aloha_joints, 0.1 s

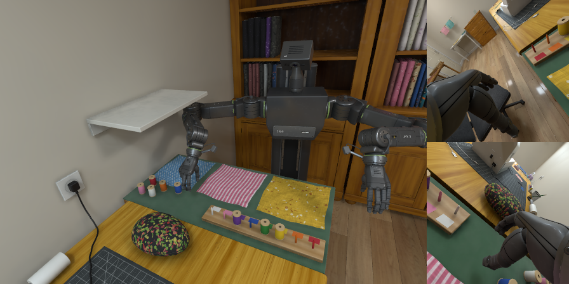R joints 85 81 -85 112 62 -64 51, 512 -393 100, 0 0 -100, 97 -23 0, 54, tips 13 6 105, 20 73 106, 6 72 106, -8 34 55, -18 33 50. L joints 75 60 -68 119 57 -81 57, 522 223 124, 0 0 -100, -100 0 0, 81, tips 13 10 103, 18 -89 104, 3 -90 105, -11 -90 102, -24 -88 86. Torso joints 561. Base. Camera 1212 -49 673, -85 -29 -45, -28 96 -9
[1.302, 1.040, -1.180, 2.073, 0.989, -1.413, 0.990, 1.00, 0.013, 0.010, 0.103, 0.018, -0.089, 0.104, 0.003, -0.090, 0.105, -0.011, -0.090, 0.102, -0.024, -0.088, 0.086, 1.478, 1.409, -1.479, 1.952, 1.074, -1.126, 0.882, 0.67, 0.013, 0.006, 0.105, 0.020, 0.073, 0.106, 0.006, 0.072, 0.106, -0.008, 0.034, 0.055, -0.018, 0.033, 0.050, 0.561, 0.000, 0.000, 0.000]

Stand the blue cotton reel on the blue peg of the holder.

[1.302, 1.040, -1.180, 2.073, 0.988, -1.414, 0.990, 1.00, 0.013, 0.010, 0.103, 0.018, -0.089, 0.104, 0.003, -0.090, 0.105, -0.011, -0.090, 0.102, -0.024, -0.088, 0.086, 1.459, 1.549, -1.469, 1.945, 1.103, -1.090, 0.829, 0.67, 0.013, 0.006, 0.105, 0.020, 0.073, 0.106, 0.006, 0.073, 0.106, -0.008, 0.034, 0.055, -0.017, 0.033, 0.050, 0.561, 0.000, 0.000, 0.000]
